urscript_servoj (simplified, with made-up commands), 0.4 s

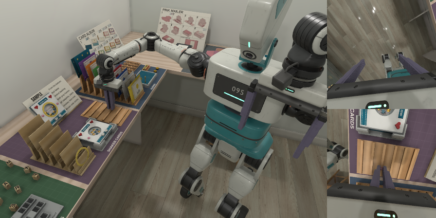R joints 58 96 -60 99 -87 88 -20, 341 -555 881, 0 0 -100, 39 -92 0, 10. L joints 156 27 -125 80 -36 104 -139, 399 186 1218, 0 0 -100, 0 -100 0, 128. Torso joints 311. Base. Camera 874 231 1603, -61 -49 -62, -65 75 4
right: servoj([1.0170, 1.6796, -1.0554, 1.7204, -1.5196, 1.5294, -0.3455])
right: rq_move(235)
left: servoj([2.7222, 0.4735, -2.1837, 1.4033, -0.6305, 1.8130, -2.4181])
left: rq_move(0)
set_torso([0.311])
set_base([0.000, 0.000, 0.0000])

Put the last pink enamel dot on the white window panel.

right: servoj([1.0868, 1.4809, -0.9318, 1.6436, -1.6012, 1.7318, -0.2540])
right: rq_move(240)
set_base([0.000, 0.000, 0.0001])
